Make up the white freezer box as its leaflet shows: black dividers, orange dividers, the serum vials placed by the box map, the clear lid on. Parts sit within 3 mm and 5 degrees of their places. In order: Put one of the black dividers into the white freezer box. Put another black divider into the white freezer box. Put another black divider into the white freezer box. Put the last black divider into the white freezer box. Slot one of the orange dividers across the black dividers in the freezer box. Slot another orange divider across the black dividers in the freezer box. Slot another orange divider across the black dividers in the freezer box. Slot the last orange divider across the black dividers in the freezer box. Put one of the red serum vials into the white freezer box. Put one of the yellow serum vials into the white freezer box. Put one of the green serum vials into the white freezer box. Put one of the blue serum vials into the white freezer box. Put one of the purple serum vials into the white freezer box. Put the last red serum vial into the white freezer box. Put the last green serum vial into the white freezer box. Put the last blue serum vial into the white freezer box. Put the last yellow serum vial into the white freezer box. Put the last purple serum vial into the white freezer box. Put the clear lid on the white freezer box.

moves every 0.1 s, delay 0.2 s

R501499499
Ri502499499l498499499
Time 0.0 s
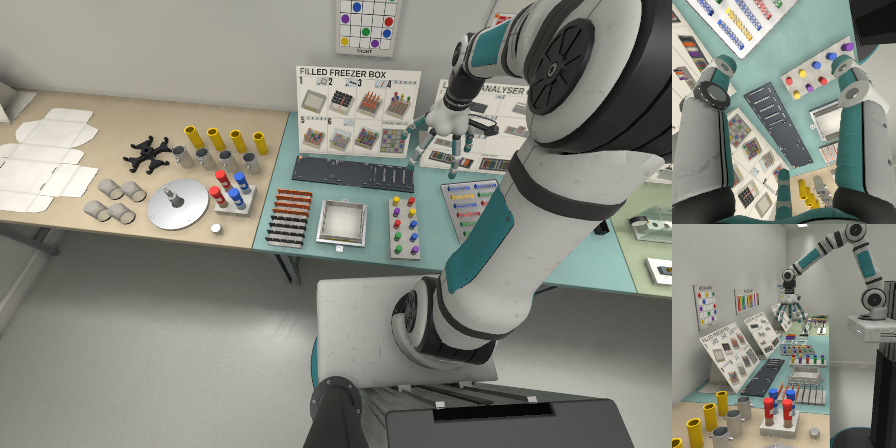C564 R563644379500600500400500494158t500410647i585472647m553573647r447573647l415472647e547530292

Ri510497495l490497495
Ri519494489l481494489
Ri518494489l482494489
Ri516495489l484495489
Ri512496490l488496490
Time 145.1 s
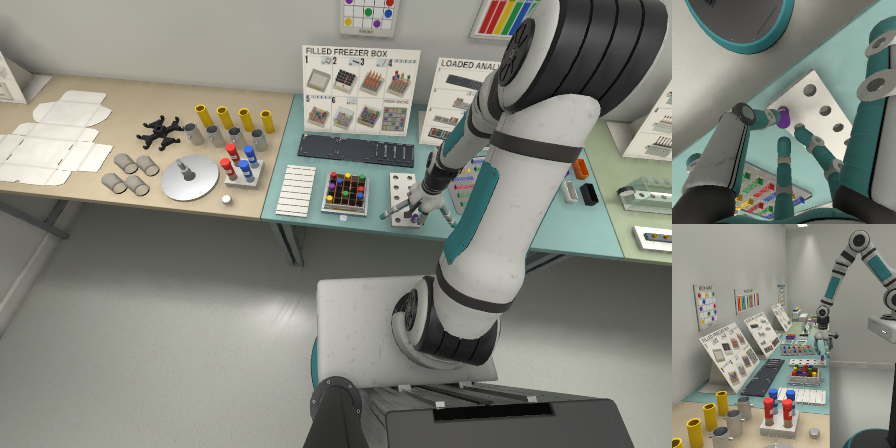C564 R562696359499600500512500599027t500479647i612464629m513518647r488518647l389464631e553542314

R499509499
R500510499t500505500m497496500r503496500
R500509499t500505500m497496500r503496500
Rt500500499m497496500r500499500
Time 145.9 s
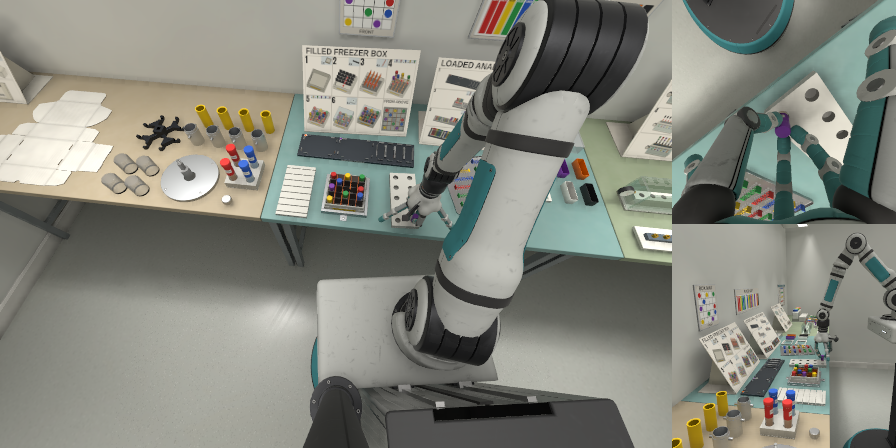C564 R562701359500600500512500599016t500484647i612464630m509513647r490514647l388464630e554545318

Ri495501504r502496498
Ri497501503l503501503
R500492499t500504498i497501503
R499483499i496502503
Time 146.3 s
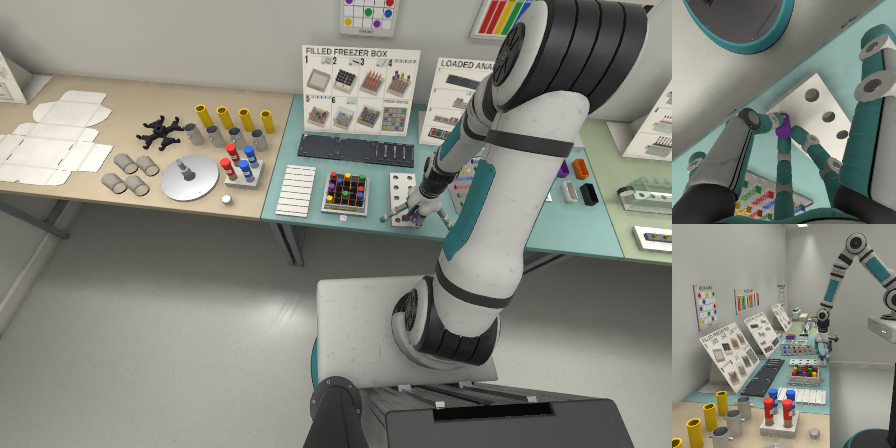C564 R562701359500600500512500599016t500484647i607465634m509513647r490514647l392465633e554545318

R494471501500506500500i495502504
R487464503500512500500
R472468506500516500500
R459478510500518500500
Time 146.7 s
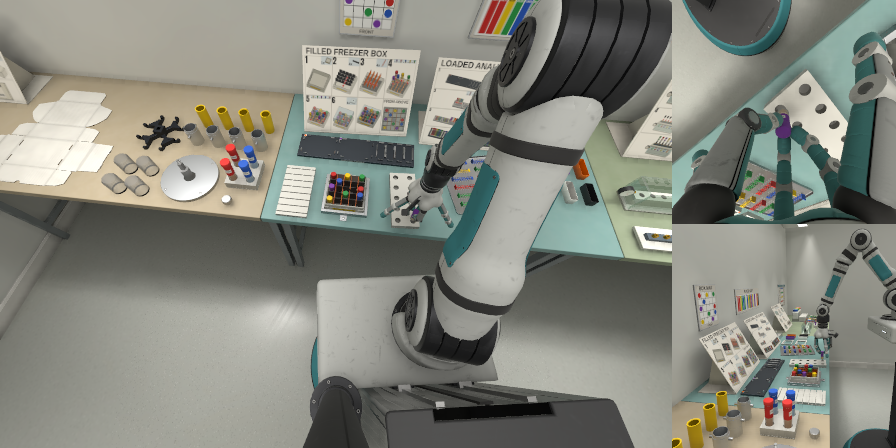C564 R559690360500600501521499598016t500484647i602467638m509513647r490514647l394465635e550538309

R452488513499518500500
R451494513500517501500
R450498513500516501500
R450499513500515501500
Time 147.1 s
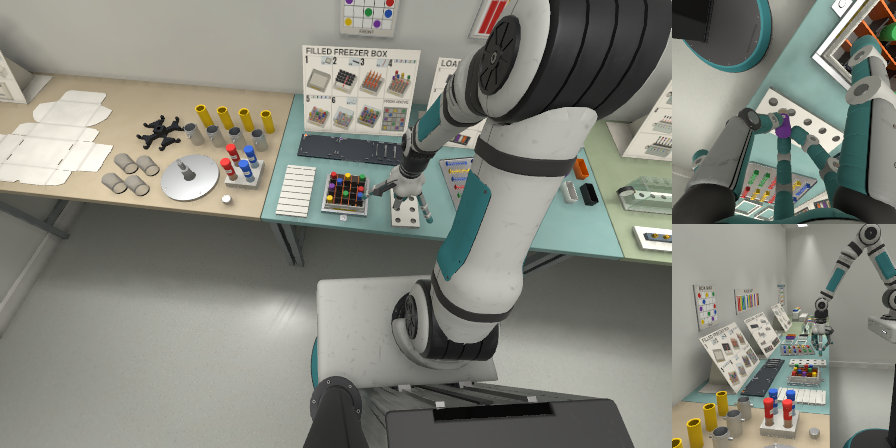C564 R540683365501600500545499589016t500484647i602467638m509513647r490514647l394465635e541537307

R451500513500515501500
R454501512500515501500
R461504510500514501500
R471508507501512501500
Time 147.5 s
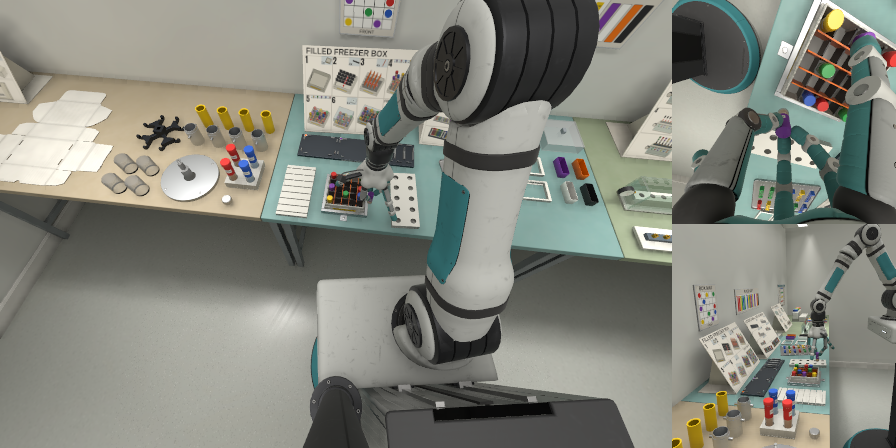C564 R519684370501600500564500577016t500484647i601467638m509513647r490514647l394465635e532539311

R485510503501507501500
R495509501500503501500
R500505499
R501501499
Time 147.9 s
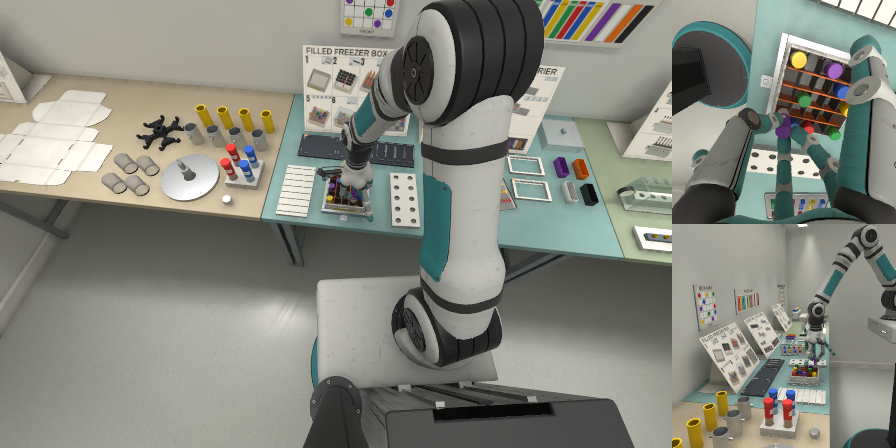C564 R510688372500600500572500569016t500484647i601467638m509513647r490514647l394465636e528543314

R501499499501500500500
hold
hold
R501502499
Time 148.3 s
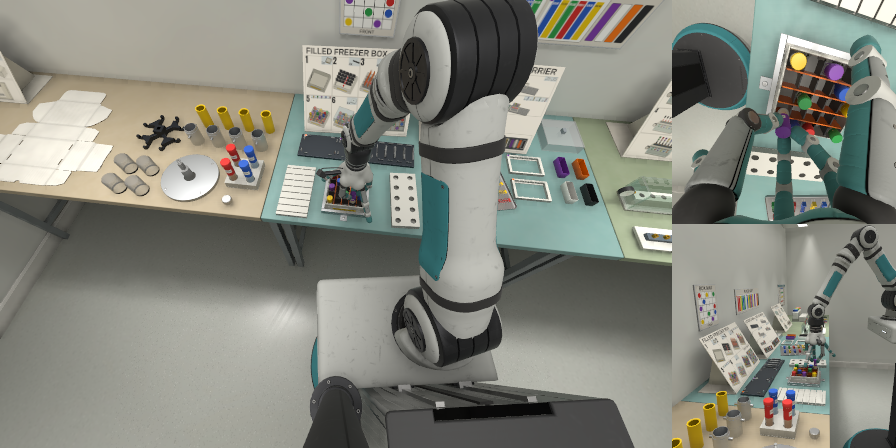C564 R510688372500600501573500569016t500484647i601467638m509513647r490514647l394465636e528543315

R501506499
R501509500501500500500
R501511500
R501514499
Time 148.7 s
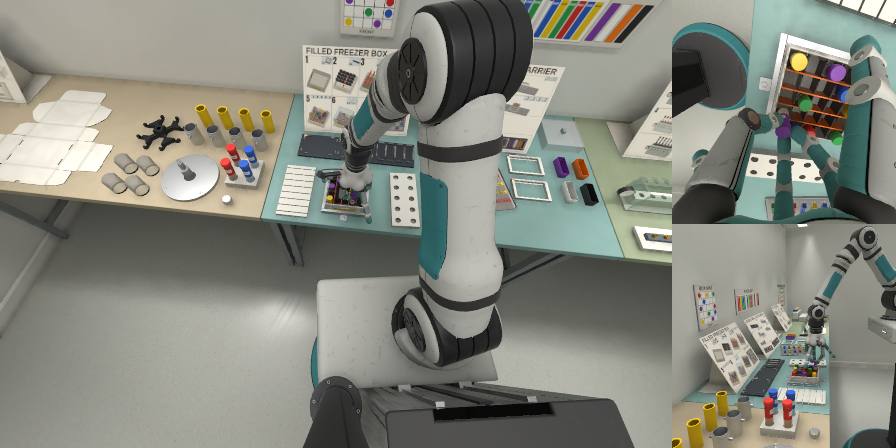C564 R510691372500600501573499569016t500484647i601467638m509513647r490514647l394465636e527544316

R501516499
R501513499
R501509499t500503499m499498499r501497499
R501505499t500501500m500499500r501499500l499500500
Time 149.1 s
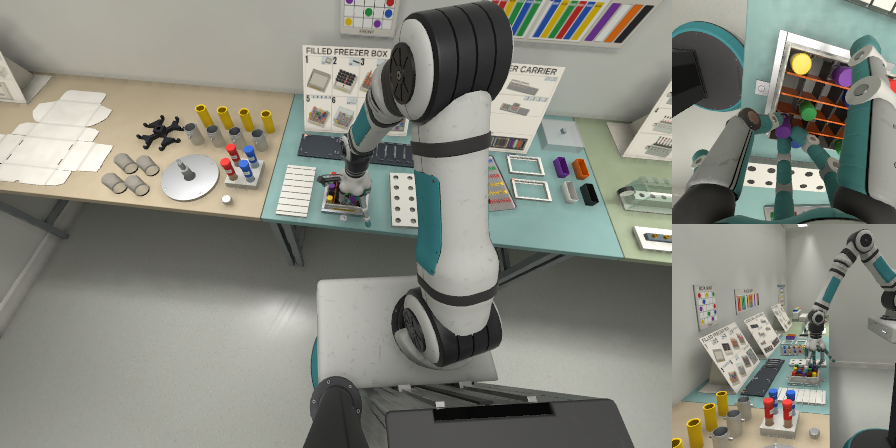C564 R510698372500600501573499569016t500484647i601467638m509513647r490514647l394465636e526548320

R501502499t500499500m500501500r500501500
hold
Rt500499500m501501500r499501500l500499500
R501500499t500499500m501501500l502500502
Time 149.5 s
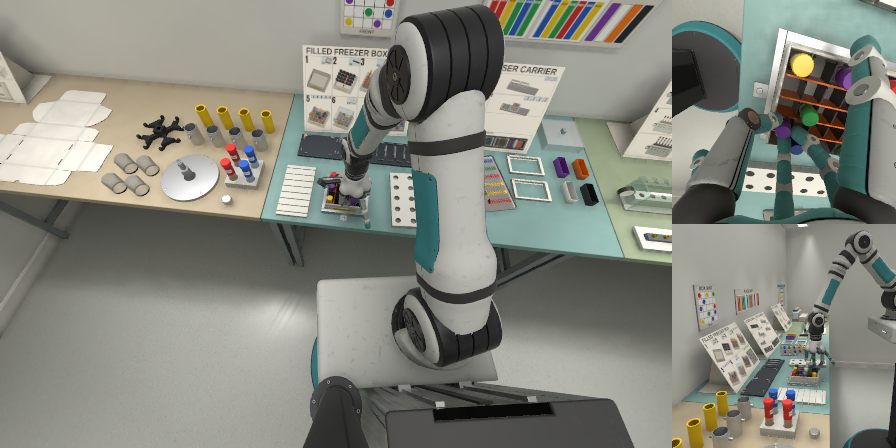C564 R510699372500600501573499569018t500483647i601467638m509514647r490515647l394466635e526548321

Rt500497500m502502500r498502500l501500501
hold
Ri505498496r499501500l496499497
Ri508497494l494499495
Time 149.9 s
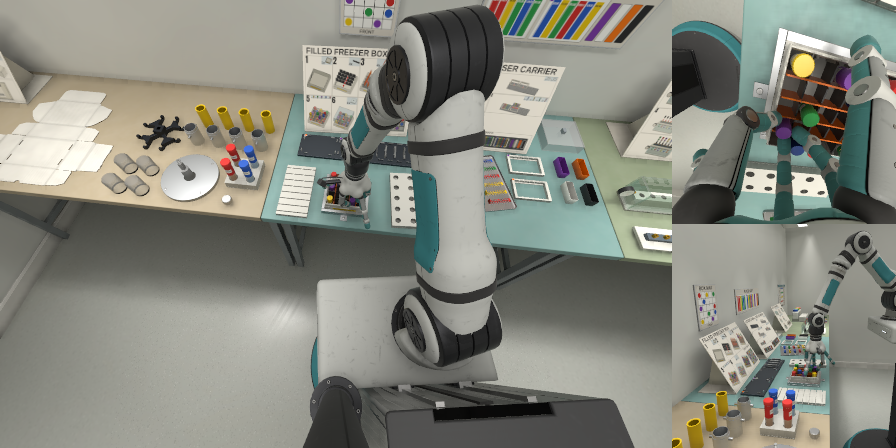C564 R510699372500600501573499569023t500481647i602467638m511515647r488516647l395465636e526549322

Ri509497493r500499500l495499496
R501498499t500501499i507498494r500499499l496499496
R501494499l497499497
R501488499l497499497
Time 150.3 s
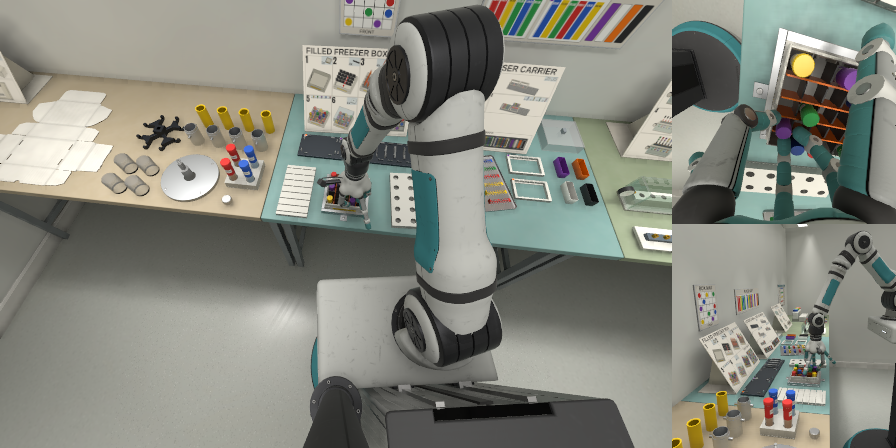C564 R510699372500600501573499569023t500481647i611464631m511516647r488516647l391465632e526548321

R501482499i503499497l497499497
R501479499l496499496
R501483499
R501489499
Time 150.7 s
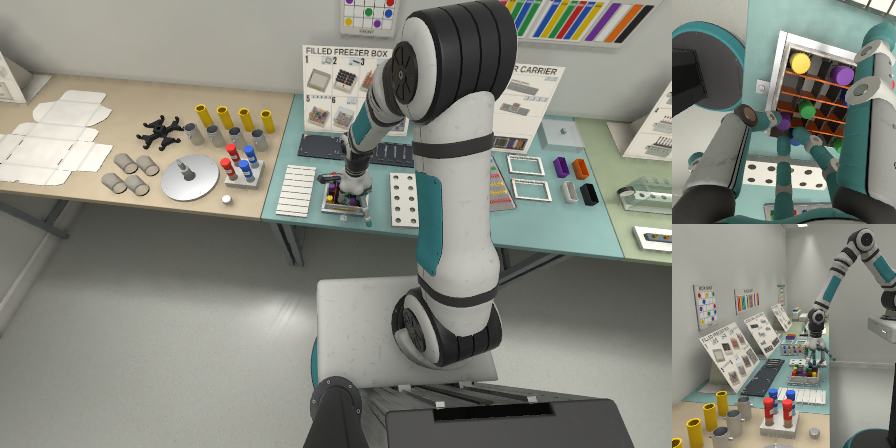C564 R510691372500600502573499569022t500481646i611464631m511516647r488515646l391465632e527545317

Ri503499497
R501498499
hold
hold
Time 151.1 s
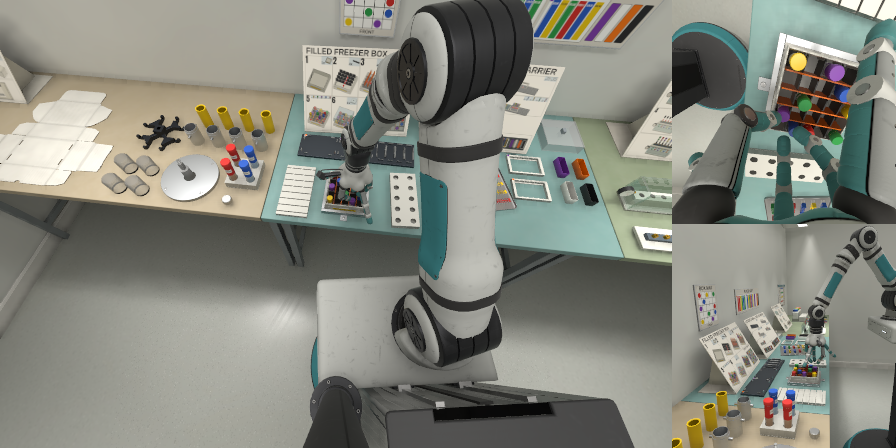C564 R510690372500600501573499569022t500481646i612464630m511516647r488515646l390465632e527543315

B500498500
B501492500
B502483500
B504474500
B505465500
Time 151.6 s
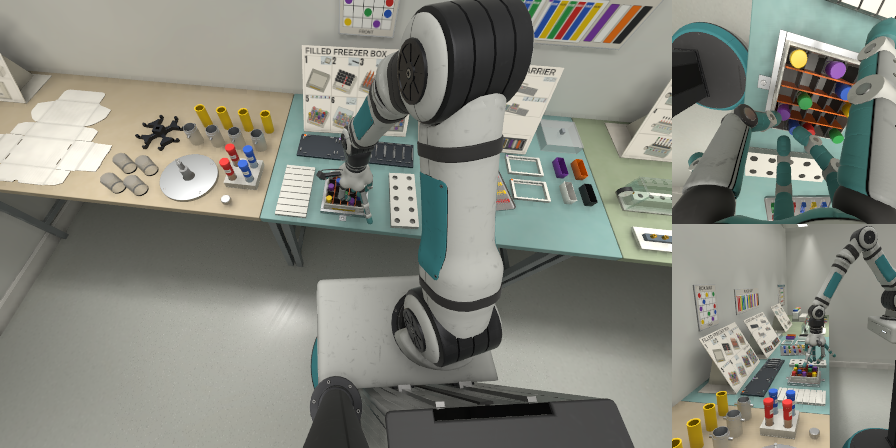C564 R511690372500600501573499569023t500481646i612464630m511516647r488515646l390465632e529543316

B505458500
B506451500
B507445499
B508440499
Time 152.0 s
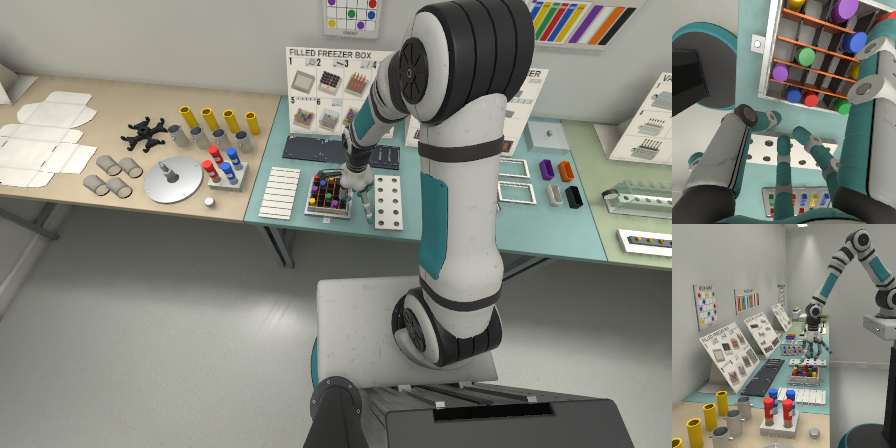C564 R511690372500600501573499569023t500481646i612464630m511516647r488515646l390465632e528543316

B508436500
B509432500
B509430500
B509430500
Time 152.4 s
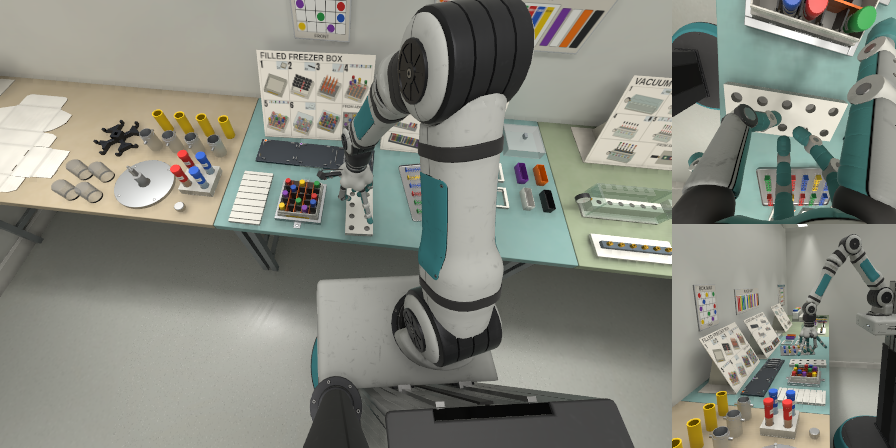C564 R511690372500600501573499569023t500481646i612464630m511516647r488515646l390465632e528543315

B509430500
B508432499
B508434499
B508438500
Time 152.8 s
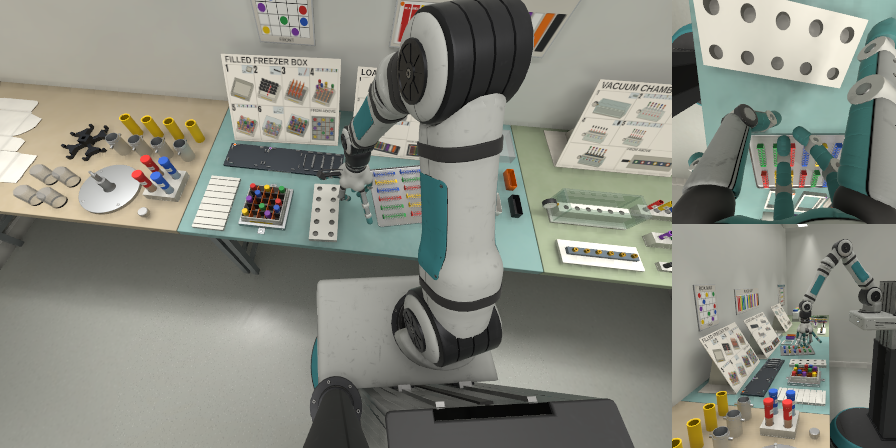C564 R510690372500600501573499569023t500481646i612464630m511516647r488515646l390465632e527543315

B507443500
B506450500
B506456500
R499499499 B505463500
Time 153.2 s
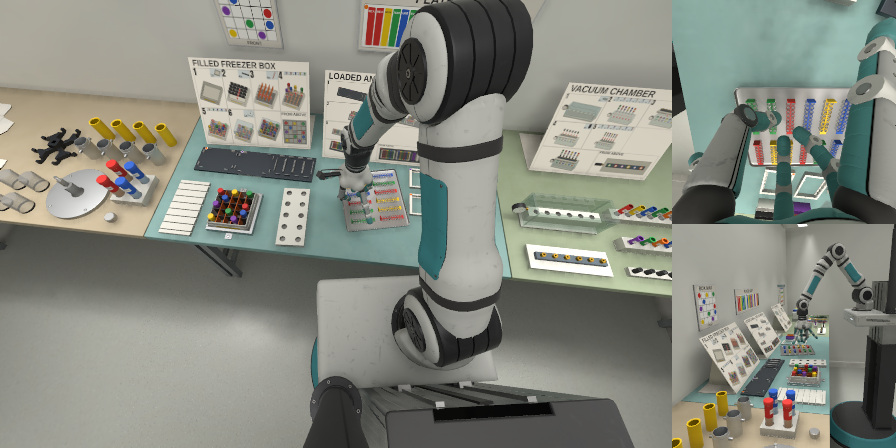C564 R510690372500600501573499569023t500481646i612464630m511516647r488515646l390465632e524543315

B504471500
B502480500
B501489500
R499499499500500500500
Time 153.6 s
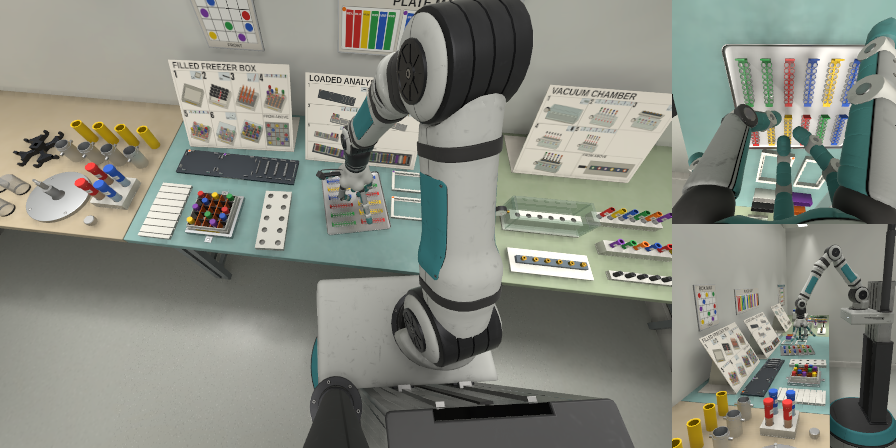C564 R510690372500600501573499569023t500481646i612464630m511516647r488515646l390465632e526543315

hold
hold
hold
R502499499
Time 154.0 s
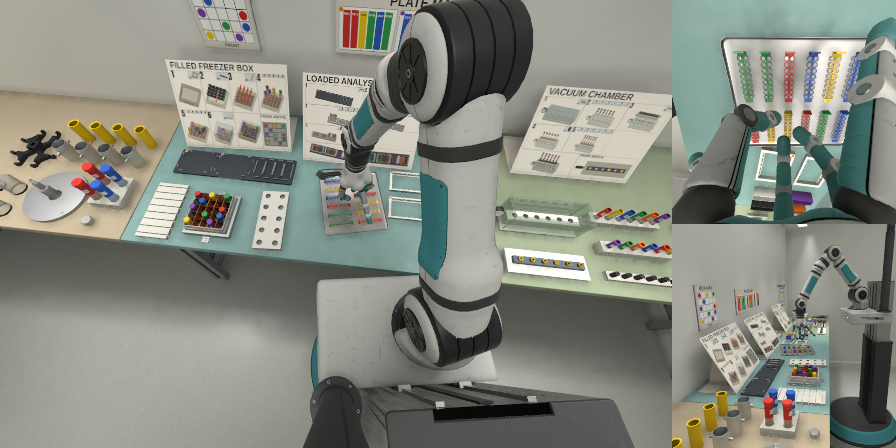C564 R510690372500600501573499569023t500481646i612464630m511516647r488515646l390465632e528543316

hold
hold
hold
R509499499500501500500t500498500r500501500
R520499499500503500500
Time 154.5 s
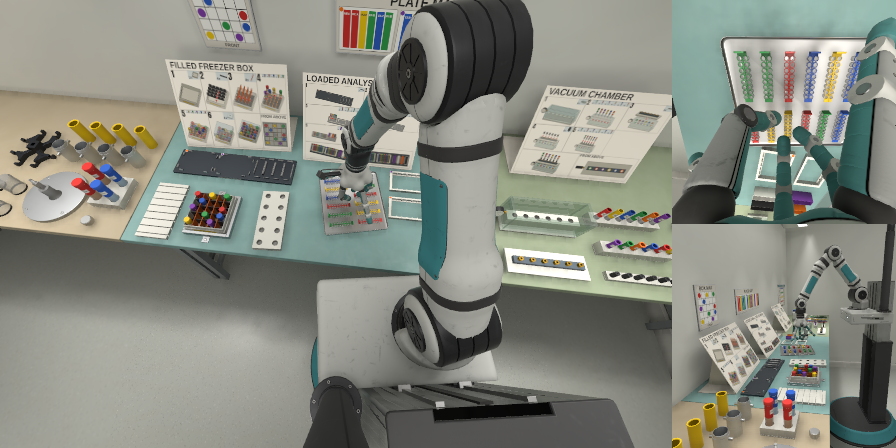C564 R510690372500600501573499569023t500481646i612464630m511516647r488515646l390465632e527543315

R536499499500506500500
R548499500500508500500
R555498502500509500500
R557498503500510500500
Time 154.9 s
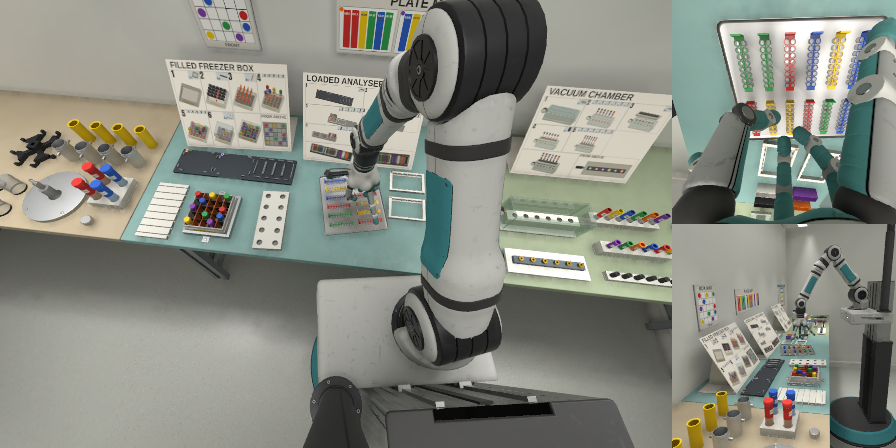C564 R524690373500600501578499563024t500479646i612464630m511516647r488516646l390465632e534542316

R557498504500510500500
R557499506500510499500
R556499508500511499500
R555499511500511499500
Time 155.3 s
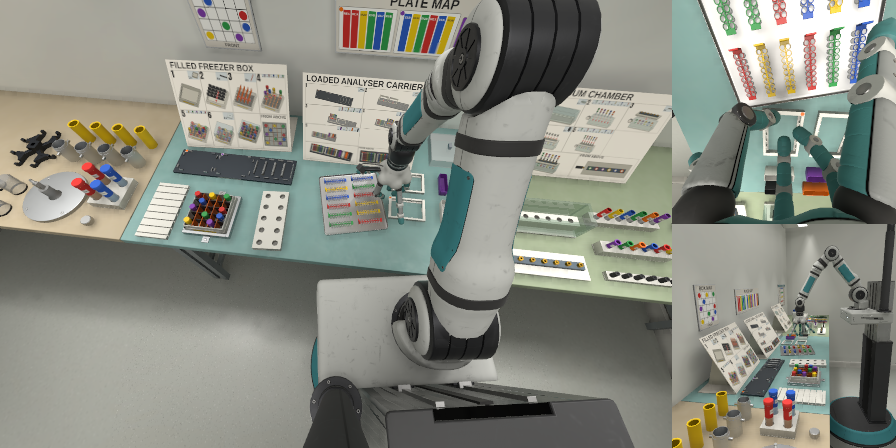C564 R544689375499600501585500552024t500479646i612464630m511516647r488516646l390465632e545543317

R555499514500511499500
R554498518500511500500
R552498522500512500500
R549499525500512499500
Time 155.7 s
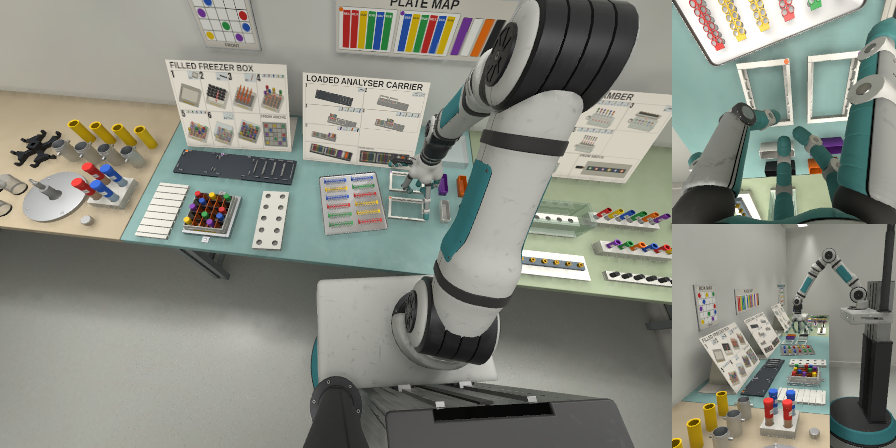C564 R571689382500600500593500536024t500479646i612464630m511516647r488516646l390465632e556546320

R546499530500512499500
R543498535500512499500
R537499540500512500500
R531499544501512500500
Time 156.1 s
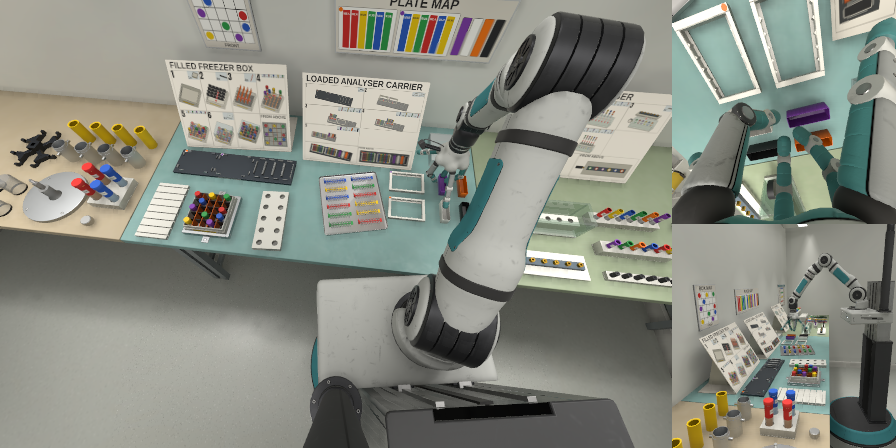C564 R588689393500600500598500520024t500479646i612464630m511516647r488516646l390465632e565555326

R525499548501512499500
R519499551501511499500
R512500551500509500500
R507500548501508500500
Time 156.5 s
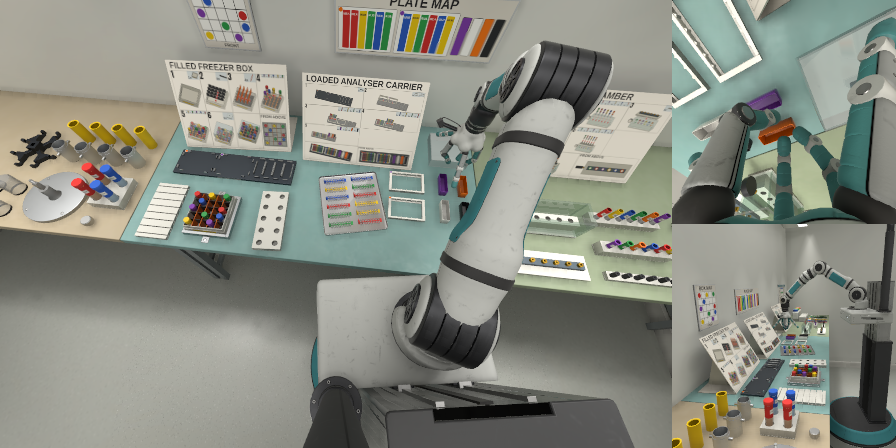C564 R601689412500600500600500502024t500479646i612464630m511516647r488516646l390465632e570570336

R505505542501507499500
R504512534501506499500
R502515521
R501512509501501500500
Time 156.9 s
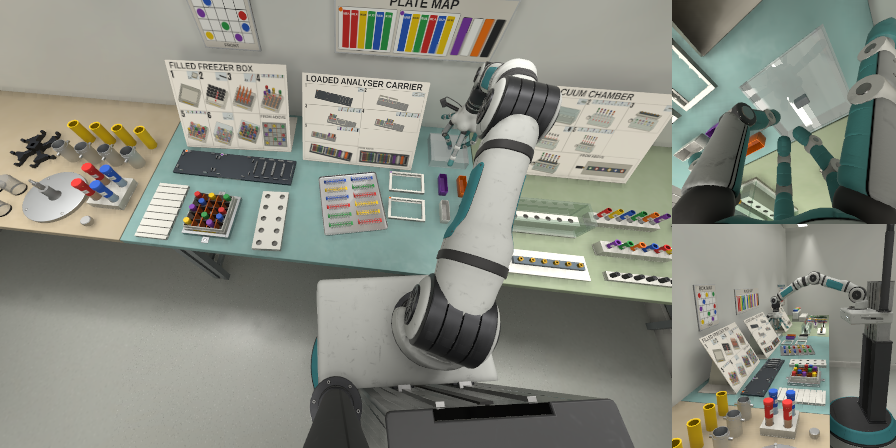C564 R604692433500600499599500490024t500479646i612464630m511516647r488516646l390465632e572591345

R500506501
R500502499
hold
hold
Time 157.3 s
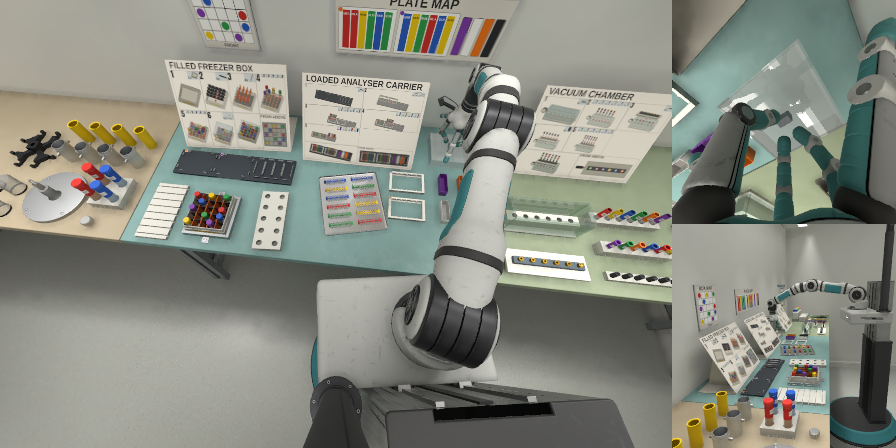C564 R604696436500600499599500489024t500479646i612464630m511516647r488516646l390465632e572596346

hold
hold
R499499498
R498499498
hold
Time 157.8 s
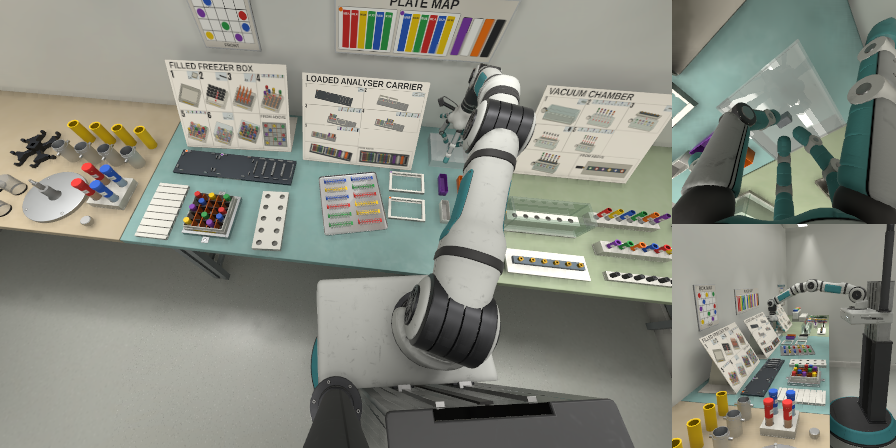C564 R604696436500600500599500489024t500479646i612464630m511516647r488516646l390465632e572596346

hold
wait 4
R502504497t500503500i501500499m498497499r502497500
R504510496t500504500m497495499r503496500
R503512497t500504500m497496500
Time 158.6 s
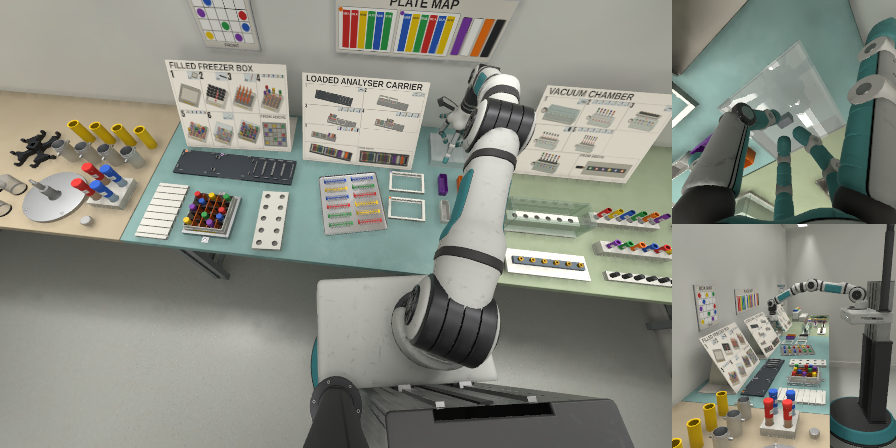C564 R604697436500600500599500489024t500480646i612464630m511516647r489516647l390465632e572596346

R501509499t500504500i502499498m497496500r503496500
R499505499t500504500m497496500r503496500
Rt500504500m497496500r503496500
Rt500499500m500499500r503495500
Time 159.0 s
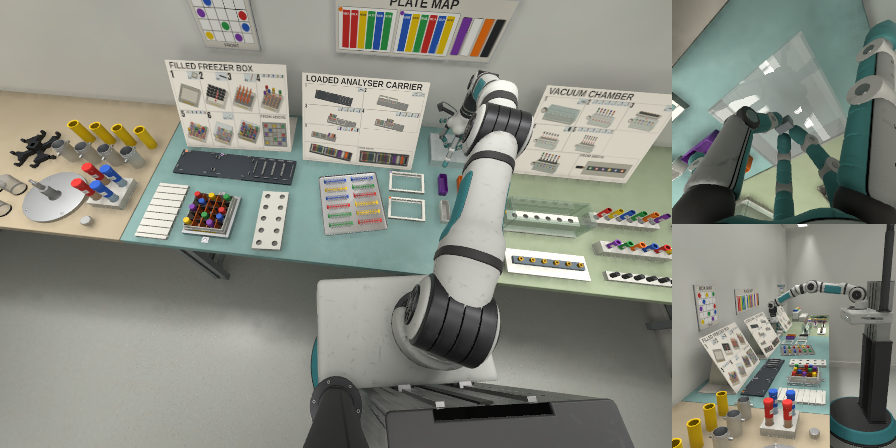C564 R605701435500600500599500489012t500485647i612464630m508511647r492511647l390465632e572599347

Rt500502499m499498499r501498499l497499497
Rt500506497i499500501m497496497r503496497l499499499
Rt500508496i495502505m496495496r503496496l503501502
R500497499i492503507l505502504
R500490498501499500500m496495497r503495497l507502505
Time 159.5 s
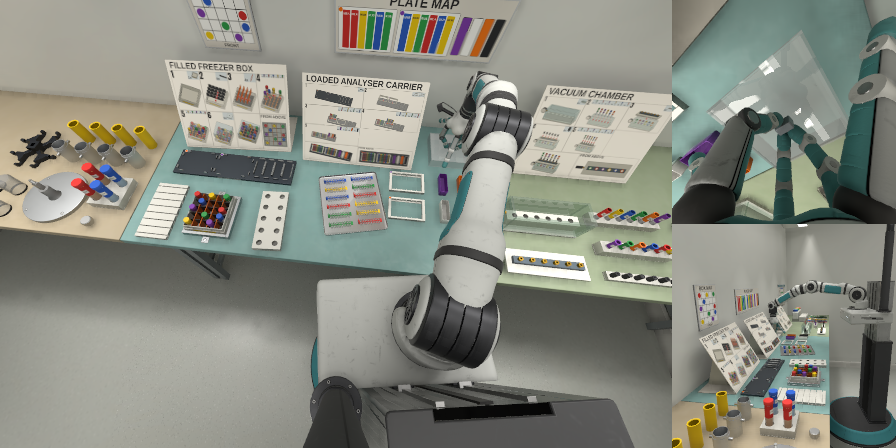C564 R605701435500600500599500489010t500485647i612464630m507510647r493510647l391465633e572599347

R500480497501497500500t500507497i494502505l504501503
R499465491500494500500i494502504l501500501
R497455482500491500500
R496458469500490500500
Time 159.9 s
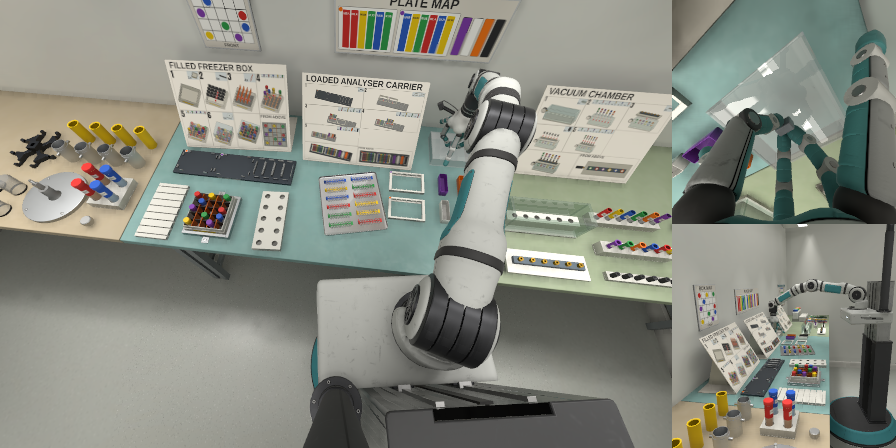C564 R605694434500600500600500494010t500486647i603467638m507510647r493510647l401468641e572591345

R495468457499490500500i495501503m497494496l500500499
R494481449499490501500i494502504l501500500
R492490445500490501500
R485497445500490500500m497494497l505502503
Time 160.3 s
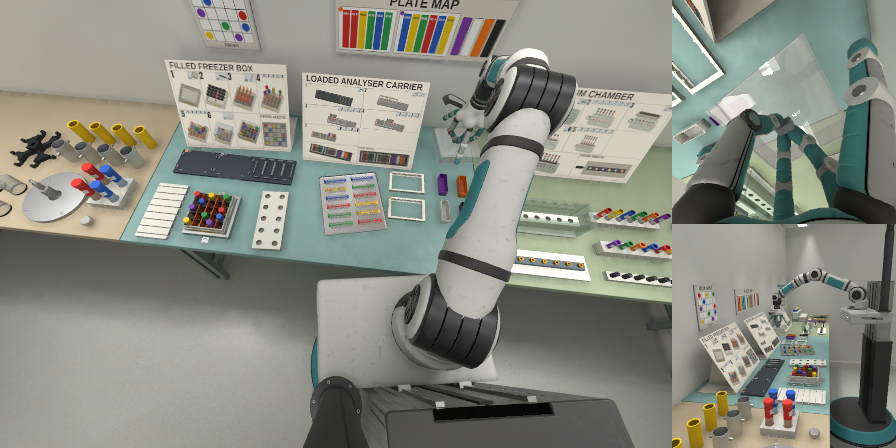C564 R604680420500600500600500507010t500486647i598468641m507510647r493510647l401468640e570567334

R478498447499490500500r504495497l506502504
R469499452499489500500
R462499457499489500500
R456499463499489500500
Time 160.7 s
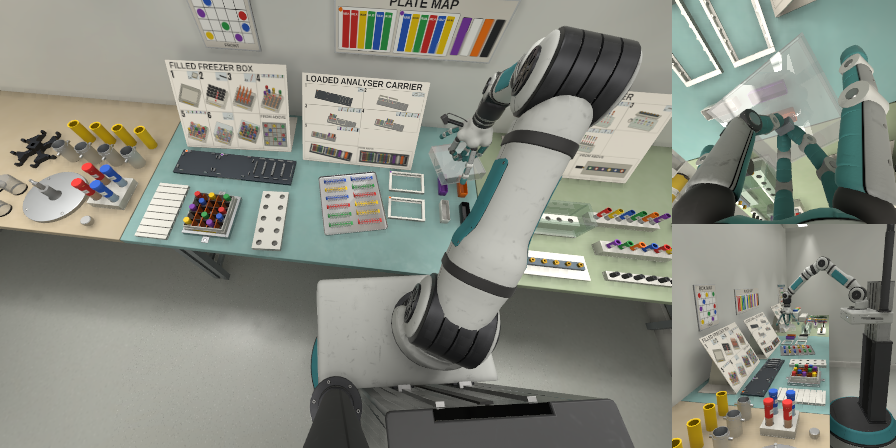C564 R597679398500600501598500522010t500486647i594470644m507510647r493510647l405469643e565551322

R453499469499489501500
R450499474499489501500
R448499477499489501500
R446499480500490500500
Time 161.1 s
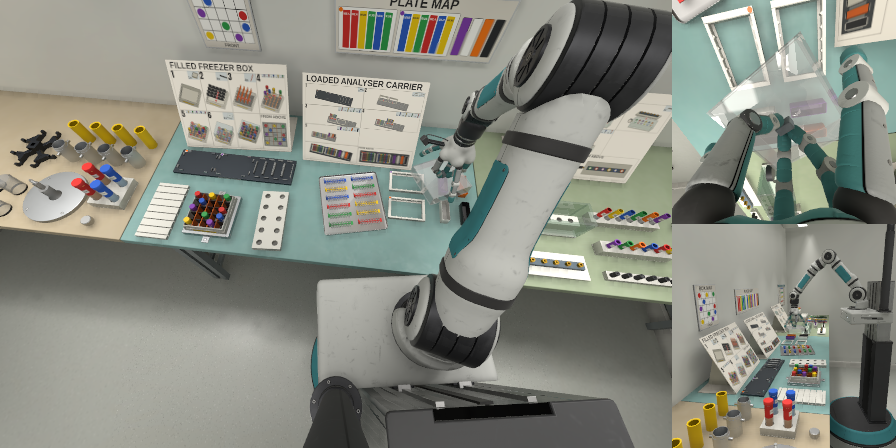C564 R578679383499600500593500538010t500486647i594470644m507510647r493510647l407470644e556542314

R446499483500490500500
R445499485500490501500
R445499488500491501500
R445499490499491501500
